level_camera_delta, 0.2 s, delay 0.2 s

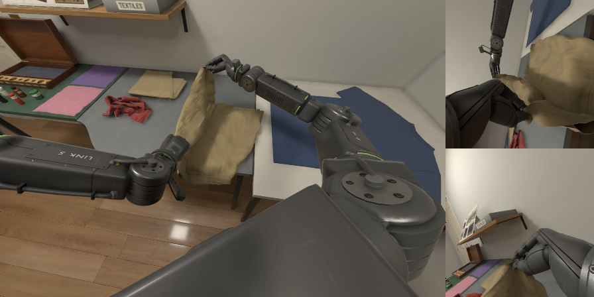R -58 298 622, -95 27 13, 4 -30 95, 0, tips 9 33 104, 18 41 105, 1 44 106, -10 38 102, -23 39 92. L -144 392 265, -38 81 44, -54 20 -82, 0, tips 13 -32 105, 19 -44 106, 3 -43 107, -11 -38 102, -23 -40 92. Base. Head -26 54. Camera 535, 0 82 58, 100 0 0

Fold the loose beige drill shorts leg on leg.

R533526493497498503500t509535480i497480489m503488493r500500500l500501500 L520516496500503503500t504465480i496523488m501514492r500499501l500500500 B500500500
